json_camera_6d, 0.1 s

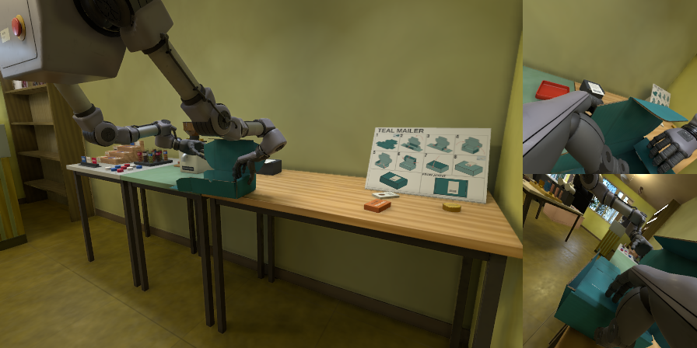R -79 22 1142, -19 93 33, -84 -33 44, 51, tips 15 14 124, 23 80 126, 5 79 126, -14 80 121, -35 81 109. L -265 -100 1289, 72 51 -47, -63 18 -76, 71, tips 15 -4 124, 24 -90 125, 5 -90 125, -15 -90 121, -36 -86 110. Base. Camera 1110, -2 -98 -21
{"right": {"position": [-0.079, 0.022, 1.142], "rotation": [-0.515, 0.189, -0.836, -0.836, -0.327, 0.440], "gripper": 0.051, "thumb": [0.015, 0.014, 0.124], "index": [0.023, 0.080, 0.126], "middle": [0.005, 0.079, 0.126], "ring": [-0.014, 0.080, 0.121], "little": [-0.035, 0.081, 0.109]}, "left": {"position": [-0.265, -0.100, 1.289], "rotation": [0.299, -0.842, -0.449, -0.627, 0.182, -0.758], "gripper": 0.071, "thumb": [0.015, -0.004, 0.124], "index": [0.024, -0.090, 0.125], "middle": [0.005, -0.090, 0.125], "ring": [-0.015, -0.090, 0.121], "little": [-0.036, -0.086, 0.110]}, "base": [0.000, 0.000, 0.000]}

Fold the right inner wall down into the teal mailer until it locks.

{"right": {"position": [-0.078, 0.022, 1.142], "rotation": [-0.515, 0.188, -0.836, -0.836, -0.325, 0.442], "gripper": 0.050, "thumb": [0.015, 0.014, 0.124], "index": [0.024, 0.080, 0.126], "middle": [0.005, 0.078, 0.126], "ring": [-0.014, 0.081, 0.121], "little": [-0.035, 0.080, 0.109]}, "left": {"position": [-0.269, -0.100, 1.283], "rotation": [0.296, -0.843, -0.448, -0.628, 0.182, -0.757], "gripper": 0.070, "thumb": [0.015, -0.004, 0.124], "index": [0.025, -0.089, 0.125], "middle": [0.005, -0.090, 0.125], "ring": [-0.015, -0.090, 0.121], "little": [-0.037, -0.090, 0.109]}, "base": [0.000, 0.000, 0.000]}
